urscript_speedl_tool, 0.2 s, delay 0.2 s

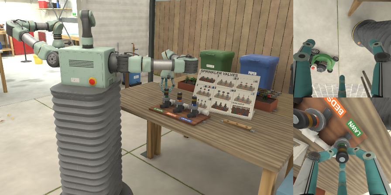R 148 501 1636, 0 100 0, -88 0 47, 29, tips 0 -23 147, 20 12 147, -19 11 146. L -638 331 1808, 0 100 0, 97 0 -23, 142, tips 0 82 147, 71 -41 147, -71 -41 147. Base. Camera 644, 1 32 95, 100 -2 0

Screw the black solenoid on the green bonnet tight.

speedl(in_tool([-0.003, 0.001, 0.001, -0.01, 0.00, -2.22]), a=5) # right
rq_move(190) # right
set_thumb([0.000, 0.000, 0.000]) # right
set_index([0.000, 0.000, 0.000]) # right
set_middle([0.000, 0.000, 0.000]) # right
speedl(in_tool([0.000, 0.000, 0.000, 0.00, 0.00, 0.00]), a=5) # left
rq_move(0) # left
set_thumb([0.000, 0.000, 0.000]) # left
set_index([0.000, 0.000, 0.000]) # left
set_middle([0.000, 0.000, 0.000]) # left
set_base([0.000, 0.000, 0.00])
